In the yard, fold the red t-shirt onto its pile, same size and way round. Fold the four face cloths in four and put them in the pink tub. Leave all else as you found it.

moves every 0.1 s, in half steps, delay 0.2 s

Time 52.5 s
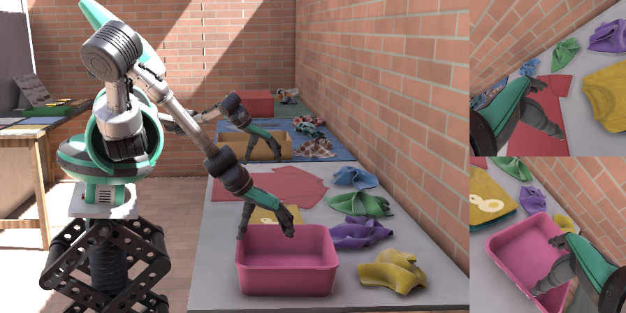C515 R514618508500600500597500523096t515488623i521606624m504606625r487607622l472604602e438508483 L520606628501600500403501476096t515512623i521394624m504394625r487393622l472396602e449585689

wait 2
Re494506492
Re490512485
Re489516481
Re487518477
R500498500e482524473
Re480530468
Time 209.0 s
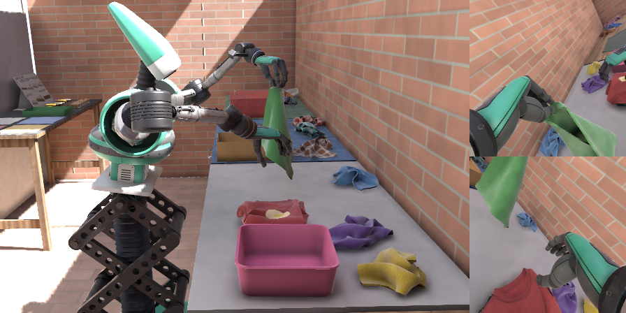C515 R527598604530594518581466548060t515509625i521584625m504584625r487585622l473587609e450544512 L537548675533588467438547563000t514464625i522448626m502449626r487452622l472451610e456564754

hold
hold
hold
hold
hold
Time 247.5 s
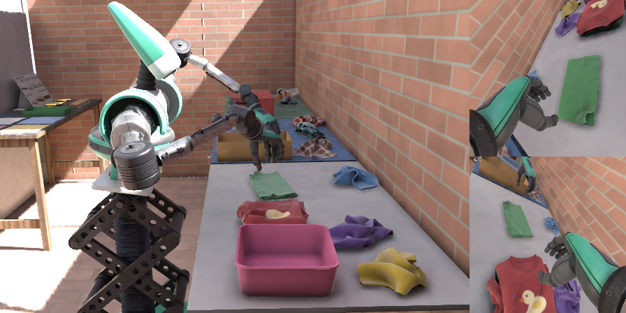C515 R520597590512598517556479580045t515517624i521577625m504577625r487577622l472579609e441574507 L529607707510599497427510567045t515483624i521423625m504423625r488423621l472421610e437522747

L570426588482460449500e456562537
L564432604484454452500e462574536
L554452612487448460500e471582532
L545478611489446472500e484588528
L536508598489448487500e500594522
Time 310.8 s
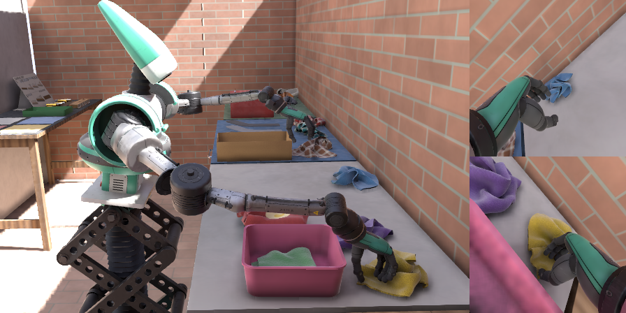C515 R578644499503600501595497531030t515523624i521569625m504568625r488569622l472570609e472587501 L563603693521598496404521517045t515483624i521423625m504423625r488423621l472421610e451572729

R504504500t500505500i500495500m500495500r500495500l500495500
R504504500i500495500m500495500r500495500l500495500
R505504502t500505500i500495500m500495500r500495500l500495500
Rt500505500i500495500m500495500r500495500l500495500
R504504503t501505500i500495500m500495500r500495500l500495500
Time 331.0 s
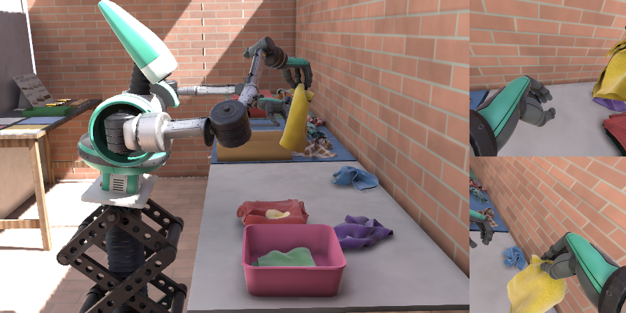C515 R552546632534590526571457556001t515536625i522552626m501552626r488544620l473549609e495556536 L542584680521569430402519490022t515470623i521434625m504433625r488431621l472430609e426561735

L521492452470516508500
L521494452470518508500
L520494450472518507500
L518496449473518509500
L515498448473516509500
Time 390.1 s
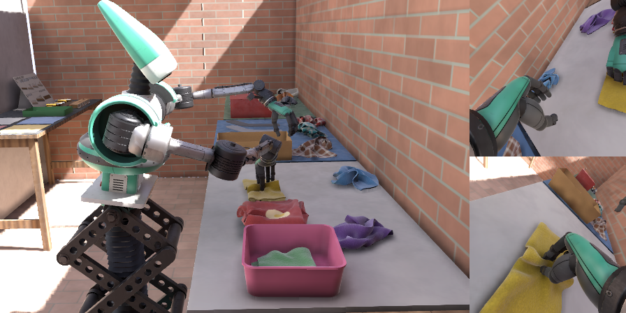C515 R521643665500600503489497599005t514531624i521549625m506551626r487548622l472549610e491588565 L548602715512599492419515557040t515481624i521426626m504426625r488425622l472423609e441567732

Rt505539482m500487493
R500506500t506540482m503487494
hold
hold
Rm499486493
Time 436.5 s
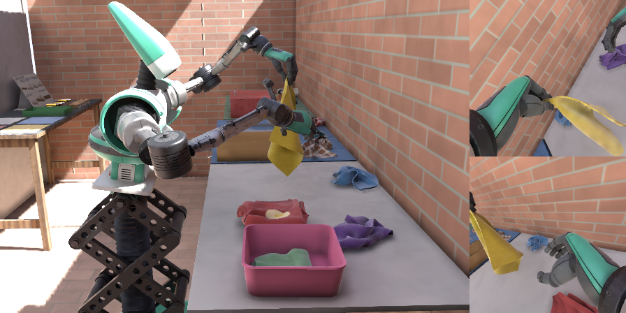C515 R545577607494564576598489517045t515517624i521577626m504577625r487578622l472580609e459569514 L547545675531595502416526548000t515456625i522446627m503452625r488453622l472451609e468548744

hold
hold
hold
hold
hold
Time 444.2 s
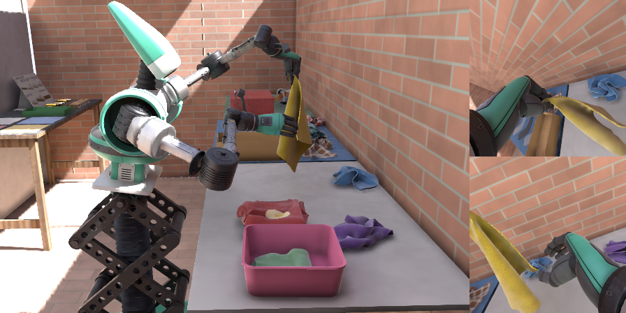C515 R543584652554545571584475452040t515519624i521574625m504575625r487575622l472577609e486590549 L552545687513595528418526449000t515455625i522446627m503452625r488453622l472451609e478533726

R506504508t500502500i500498500m500498500r500497500l500498500
R513512518t500503500m500499500r500496500l500496500
R519518526t501515498i500493499m500496500 L500500500
R524522531t500503500i500497500
R526524534t500510498i500494499m500496499
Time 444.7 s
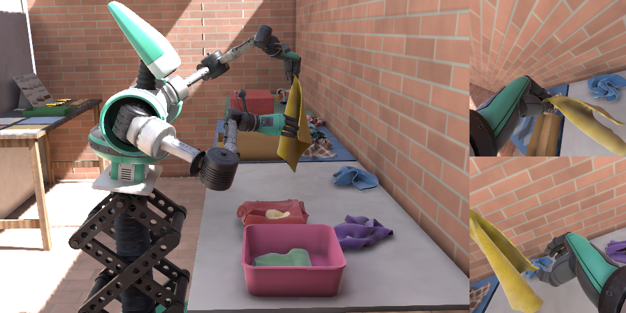C515 R544585654554545571584476452038t515521624i521573625m504573625r487572622l472575609e486590551 L552545687513595528418526449000t515455625i522446627m503452625r488453622l472451609e478533726

R526524536t499495501i500501500m500499500
R528524535e510502535
R528524535i500503501
R525522532
R520520528
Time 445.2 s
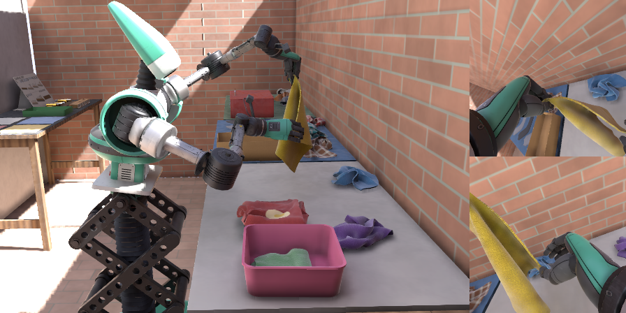C515 R551591663554545571584475452029t515526624i521569625m504570625r487571622l472573609e488592559 L552545687513595528418526449000t515455625i522446627m503452625r488453622l472451609e478533726

R515516522
R511510514
R506504508
hold
hold
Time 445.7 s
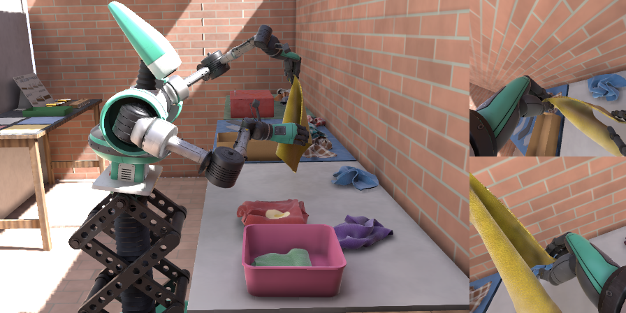C515 R557596670554545571584475452032t515524624i521570626m504570625r487571622l472573609e489594567 L552545687513595528418526449000t515455625i522446627m503452625r488453622l472451609e478533726

hold
hold
hold
hold
hold
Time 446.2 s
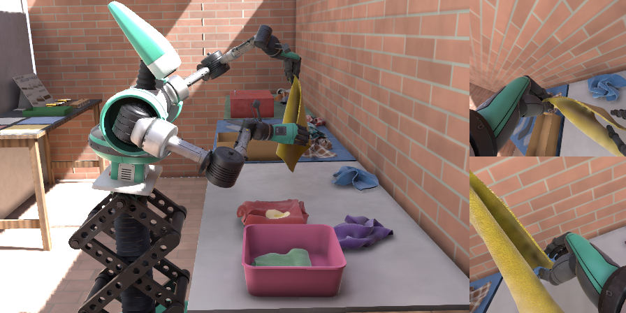C515 R557596670554545571584475452032t515524624i521570626m504570625r487571622l472573609e489594567 L552545687513595528418526449000t515455625i522446627m503452625r488453622l472451609e478533726

hold
hold
hold
hold
hold
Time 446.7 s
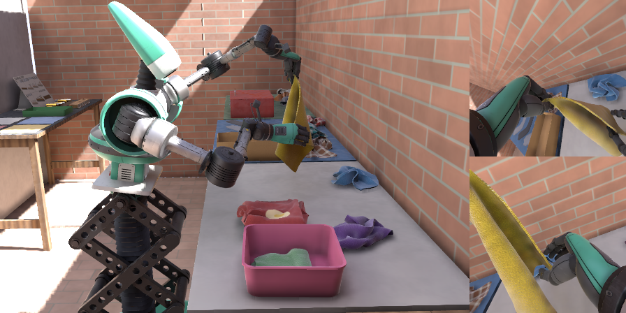C515 R557596670554545571584475452032t515524624i521570626m504570625r487571622l472573609e489594567 L552545687513595528418526449000t515455625i522446627m503452625r488453622l472451609e478533726

hold
hold
hold
hold
hold
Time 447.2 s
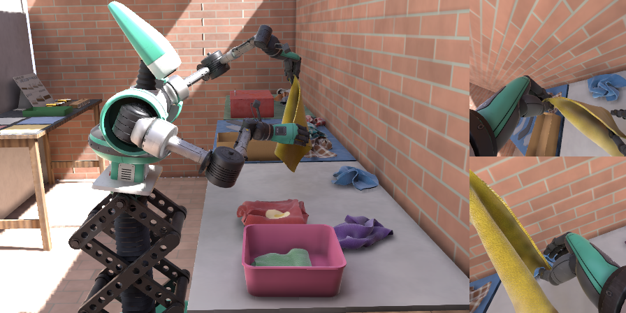C515 R557596670554545571584475452032t515524624i521570626m504570625r487571622l472573609e489594567 L552545687513595528418526449000t515455625i522446627m503452625r488453622l472451609e478533726

hold
hold
hold
hold
hold
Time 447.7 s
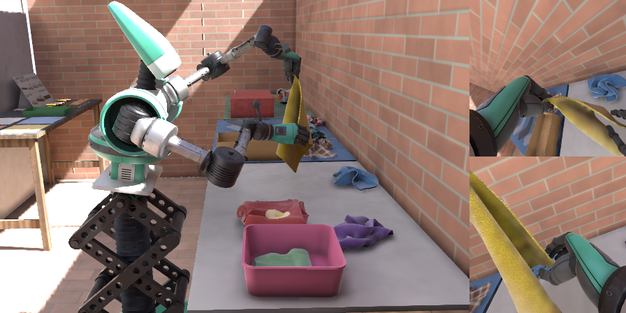C515 R557596670554545571584475452032t515524624i521570626m504570625r487571622l472573609e489594567 L552545687513595528418526449000t515455625i522446627m503452625r488453622l472451609e478533726

hold
hold
hold
hold
hold
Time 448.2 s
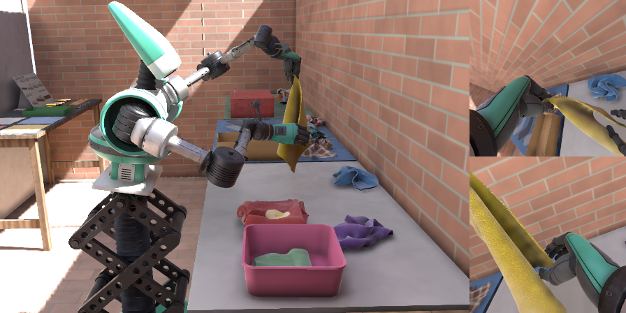C515 R557596670554545571584475452032t515524624i521570626m504570625r487571622l472573609e489594567 L552545687513595528418526449000t515455625i522446627m503452625r488453622l472451609e478533726

hold
hold
hold
hold
hold
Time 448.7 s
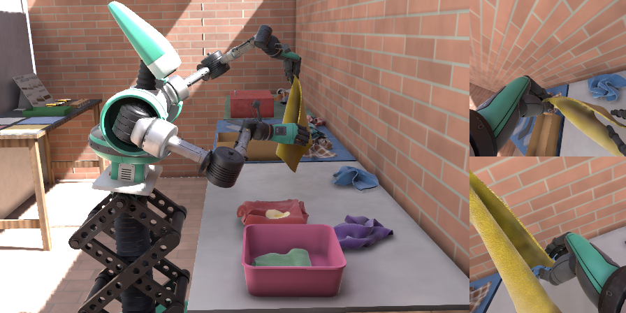C515 R557596670554545571584475452032t515524624i521570626m504570625r487571622l472573609e489594567 L552545687513595528418526449000t515455625i522446627m503452625r488453622l472451609e478533726

hold
hold
hold
hold
hold
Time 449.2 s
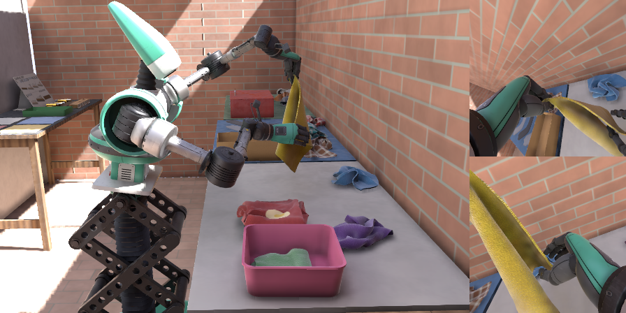C515 R557596670554545571584475452032t515524624i521570626m504570625r487571622l472573609e489594567 L552545687513595528418526449000t515455625i522446627m503452625r488453622l472451609e478533726

hold
Rt500501500i500499500r500499500l500499500
Rt500505500i500495500m500495500r500494500l500495500
Ri500495500l500495500
Rt500504500i500494500m500495500r500494500l500495500
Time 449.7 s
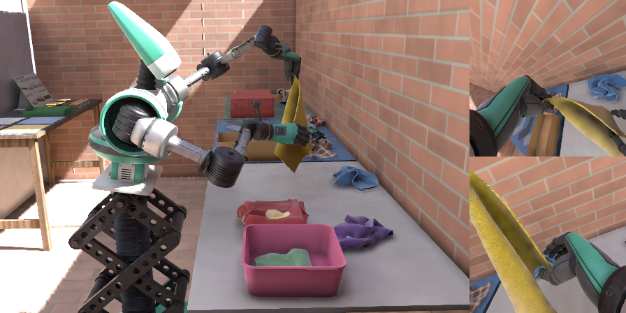C515 R557596670554545571584475452031t515524624i521570626m504570625r487571622l472573609e489594567 L552545687513595528418526449000t515455625i522446627m503452625r488453622l472451609e478533726

Rt500504500i500494500m500495500r500494500l500495500
Rt500504500i500494500m500495500r500494500l500495500
Rt500504500i500494500m500495500r500494500l500495500
Rt500504500i500494500m500495500r500494500l500495500
Rt500504500i500494500m500495500r500494500l500495500
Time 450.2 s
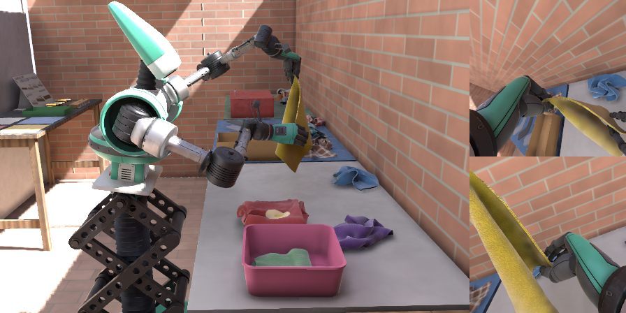C515 R557596670554545571584475452016t515531624i521561626m504562625r487561622l472565609e489594567 L552545687513595528418526449000t515455625i522446627m503452625r488453622l472451609e478533726

Rt500504500i500494500m500495500r500494500l500495500
Rt500504500i500494499m500495500r501494500l500495500
Rt500504500i500493499m500495500r501494499l500495500
Rt500505500i500494499m500495500r500495499l500495500
Rt500507500m500494500l500495500
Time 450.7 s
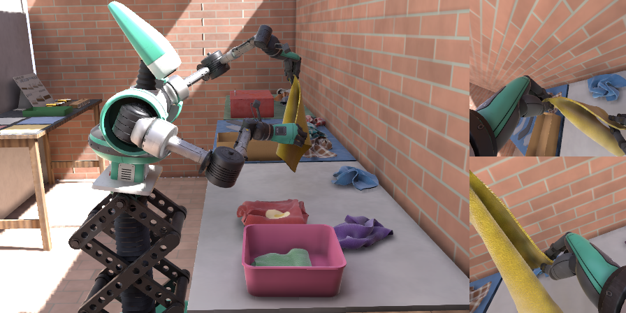C515 R557596670554545571584475452003t515536625i521553626m504555625r487552622l472557609e489594567 L552545687513595528418526449000t515455625i522446627m503452625r488453622l472451609e478533726

Rt500503499m500493499l500495500
Rt501520493i499489496m501493497
Rt504535485i498481492m501490494
Rt505544477i497477488m501488492
hold
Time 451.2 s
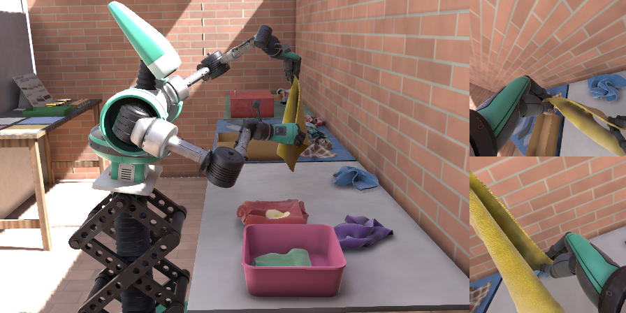C515 R557596670554545571584475452001t515534626i522550625m504550627r487547621l472549609e489594567 L552545687513595528418526449000t515455625i522446627m503452625r488453622l472451609e478533726

Rm500488493
Rt505542478
hold
hold
Ri497476488
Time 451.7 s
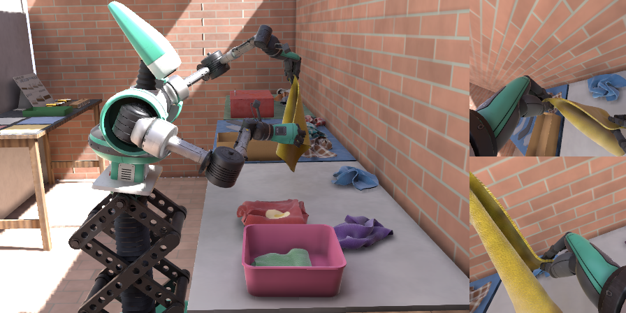C515 R557596670554545571584475452000t516536625i521550626m509551626r487547621l472549609e489594567 L552545687513595528418526449000t515455625i522446627m503452625r488453622l472451609e478533726

hold
hold
hold
R492494493496498500500 L493498503497504499500
R486490485489496501500 L486498507497510499500e482496522
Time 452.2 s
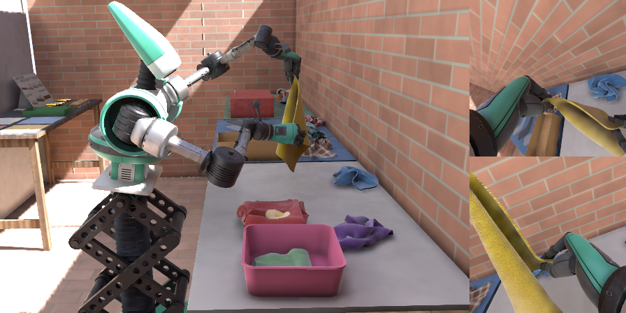C515 R557596670554545571584475452000t516536625i522550626m509551626r487547621l472549609e489594567 L552545687513595528418526449000t515455625i522446627m503452625r488453622l472451609e478533726

R480484477483492502500 L478498510497514499500e472496534
R475480472480490501500 L473498513497518499500e467498538
R471478467479490502500 L471502514496520500500
R469478468477488502500e502464459 L470502512496520500500
R470476470476488501500e502460459 L470500512496520500500
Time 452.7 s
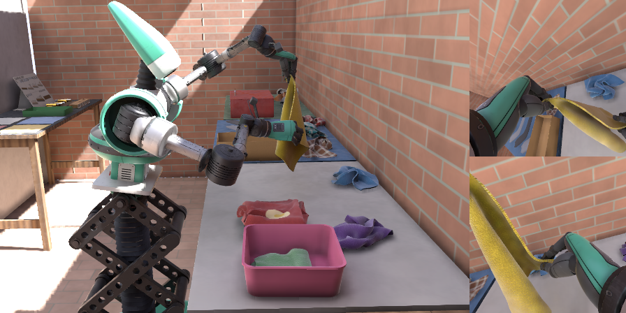C515 R553594666550553568586471459000t516536625i522550626m509551626r487547621l472549609e490590561 L548545689516595525414526457000t515455625i522446627m503452625r488453622l472451609e473533733

R472476469476488501500 L470500512496520500500
R469474468477490502500 L470504512496520500500
R470474470477488502500 L470508512496522500500
R471474472477488502500 L470510512496522500500
R471474472476488501500 L471514510496520500500
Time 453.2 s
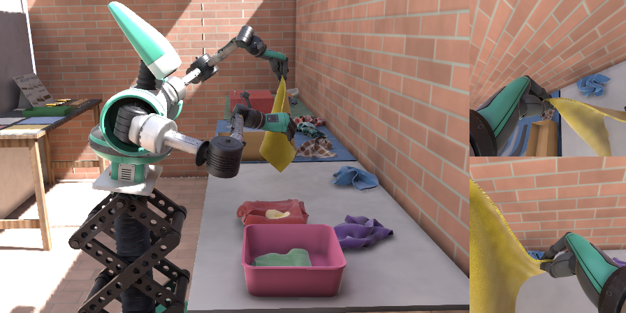C515 R545588657543567560590465474000t516536625i522550626m509551626r487547621l472549609e490581551 L541546692520596519407525472000t515455625i522446627m503452625r488453622l472451609e465537743

R469474473476490501500 L470514508496520500500
R470476475477490502500 L472516507496520500500
R468476476477488502500e494460478 L472518507496522500500
R469476477477488502500 L472520507496522500500
R469476477477488502500 L471522505496522500500
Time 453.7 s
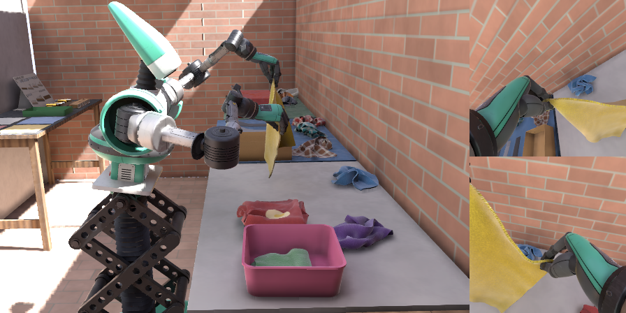C515 R537582649537579549592463490000t516536625i522550626m509551626r487547621l472549609e489573545 L534549694524596511404525489000t515455625i522446627m503452625r488453622l472451609e455544751

R470476479477488502500 L473524504496520500500
R470478479477490502500 L472526502496520500500
R468478480476490501500 L472528502496520500500
R469478482476488501500 L472528502495522498500
R468478484476488501500 L471528501495522498500
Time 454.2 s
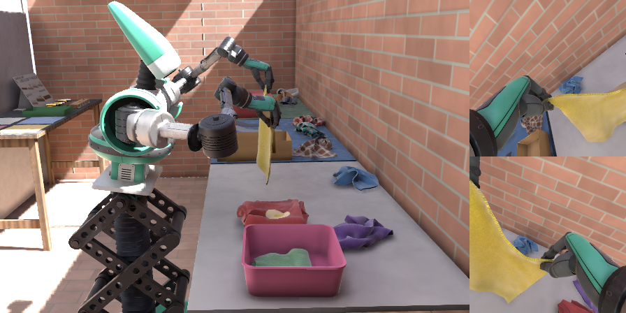C515 R529577643531588535593464508000t516537625i522550626m509551626r487547621l472549609e487564541 L527556695526597503404525507000t515456625i522446627m503452625r488453622l472451609e444551758

R469478486477490502500 L472530498496522500500
R469478486477490502500 L474530497497520499500
R472482489479490502500 L476530496497518499500
R476484492481490502500e499474503 L478528495496516500500
R479488494486494503500e500476504 L483520497496514500500
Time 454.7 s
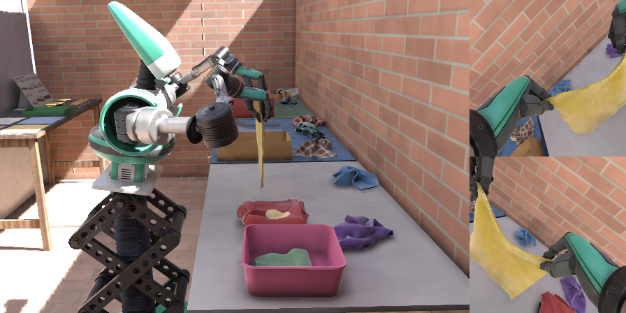C515 R520571638528594519592468524000t516537625i522550626m509552627r487547621l472549609e486557540 L520563695527596495407527524000t515456625i522446627m503452625r488453622l472451609e432558761

R484490494489496501500 L488514497498510501500
L495508498500506500500
R497496499498498501500
hold
hold
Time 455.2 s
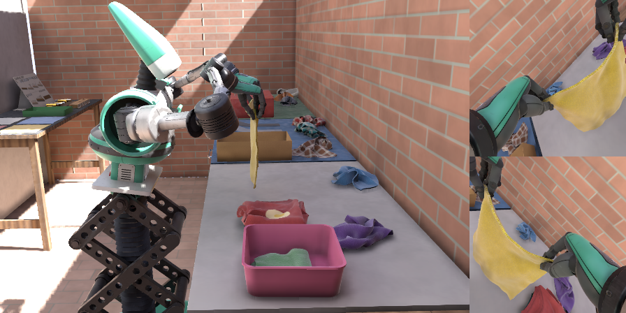C515 R515569636526596509590472532000t516537625i522550626m509551627r487547621l472549609e486552541 L516569694526596491410528533000t515456625i522446627m503452625r488453622l472451609e425561762

hold
hold
hold
hold
hold
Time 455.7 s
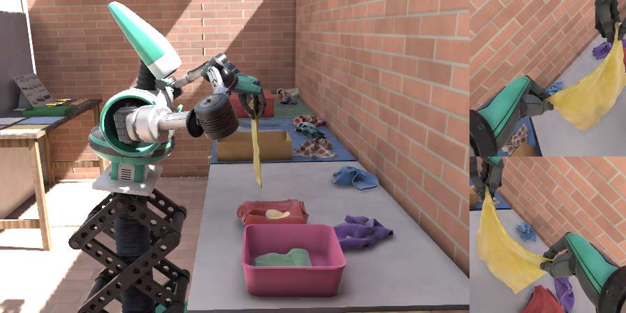C515 R515569636526596509590473533000t516537625i522550626m509551627r487547621l472549609e486552541 L516569694526596491410528533000t515456625i522446627m503452625r488453622l472451609e425561762

R500500500
hold
hold
hold
hold
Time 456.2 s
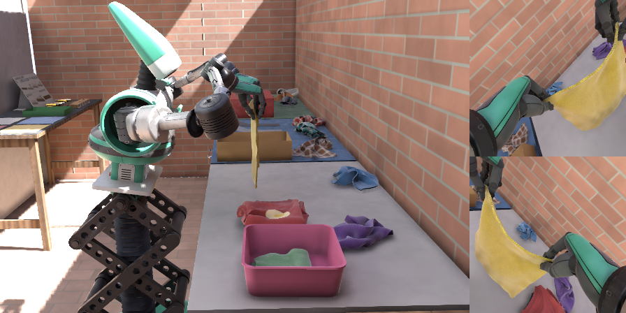C515 R515569636526596509590473533000t516537625i522550626m509551627r487547621l472549609e486552541 L516569694526596491410528533000t515456625i522446627m503452625r488453622l472451609e425561762

hold
hold
hold
hold
hold
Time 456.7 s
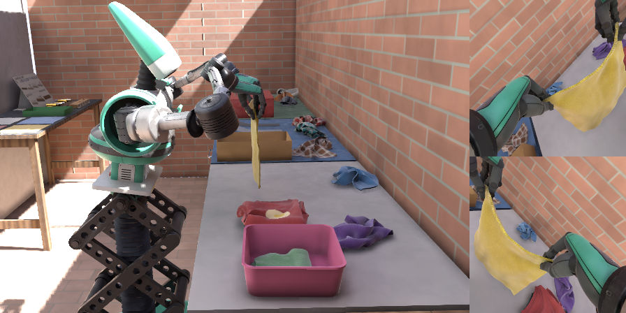C515 R515569636526596509590473533000t516537625i522550626m509551627r487547621l472549609e486552541 L516569694526596491410528533000t515456625i522446627m503452625r488453622l472451609e425561762

hold
R502512499 L500512500
R504526498 L502526499
R508538498 L507538501501502502500
R511542499 L512544501
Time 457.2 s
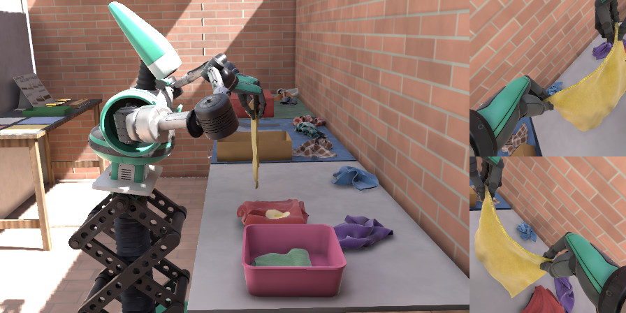C515 R516570636526596509590473533000t516537625i522550626m509551627r487547621l472549609e486552541 L516569694526596491410528533000t515456625i522446627m503452625r488453622l472451609e425561762

R515546499499500503500 L516546501501500502500
R520544499 L520546499
R529540499498500505500 L527540500500500504500
R535536499498500505500 L533536499501500506500
R542534500498500505500e501510502 L542534500503500505500
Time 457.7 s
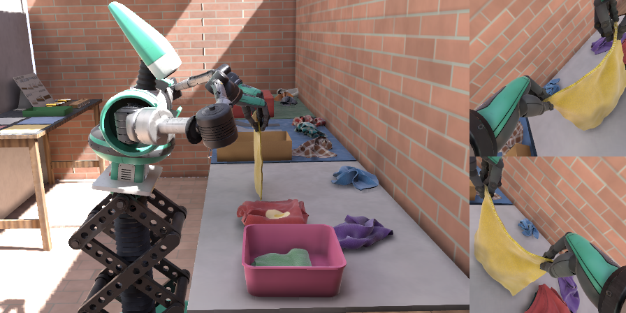C515 R519581636525597509591474533000t516537625i522550626m509551627r487547621l472549609e486558540 L519581694525596491409526533000t515456625i522446627m503452625r488453622l472451609e424562762

R545532500498500505500 L547532500502500504500
R545530500 L547530500502500504500
R544532499499500503500 L544530499
R542532500 L542532500
R540534500 L538534501
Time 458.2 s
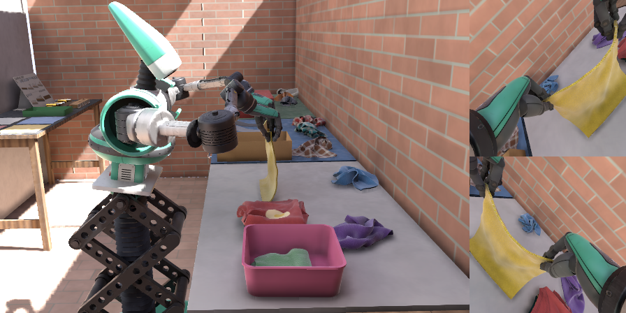C515 R530590636520598507592479533000t516537625i522550626m509551627r487547621l472549609e487562540 L530590694520598492408521534000t514456625i522446627m503452625r488453622l472451609e434561761

R538534501 L538536501
R538536500 L538536500
R539534499 L538536500e530494492
R539534499 L538534500e531496490
R538534500501500497500 L539532499
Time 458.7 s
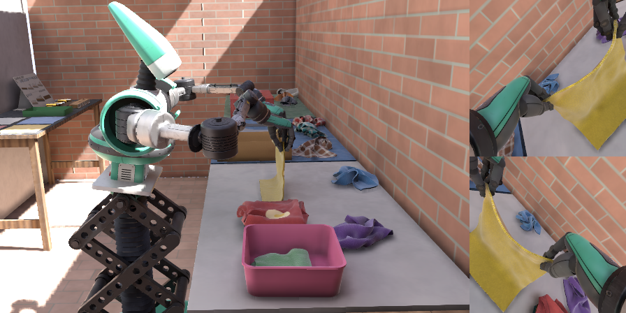C515 R540599636519598506592480534000t516537625i522550626m509551627r487547621l472549609e488567542 L541599694519598492408521534000t514456625i522446627m503452625r488453622l472451609e443562759

R538534500e503510505 L538536500499500498500
R536530500503500496500 L536530500500500496500
R531526500502500495500 L530526501499500494500
R522520500 L522520500
R515514499501500497500 L516514501498500496500
